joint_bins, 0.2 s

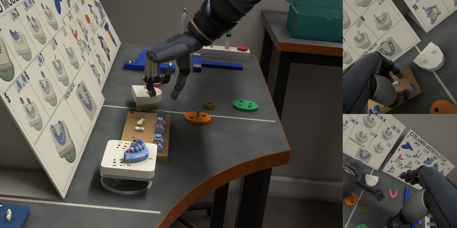R joints 119 11 -79 103 -95 101 -89, 439 48 311, 0 0 -100, 100 0 0, 96, tips 15 -12 123, 21 106 124, 4 106 125, -13 107 122, -28 104 102. L joints -57 144 45 120 57 -58 103, 529 167 70, 2 1 -100, -99 -13 -2, 15, tips 15 -26 125, 16 -68 126, 6 -44 74, -10 -40 66, -21 -39 60. Torso joints 639. Camera 361 1225 472, 13 -91 -39, -98 -17 9

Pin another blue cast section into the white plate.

128 130 128 129 128 128 128 255 128 128 128 128 128 128 128 128 128 128 128 128 128 128 128 122 132 128 126 123 127 135 41 128 128 128 128 128 128 128 128 128 128 128 128 128 128 128 128
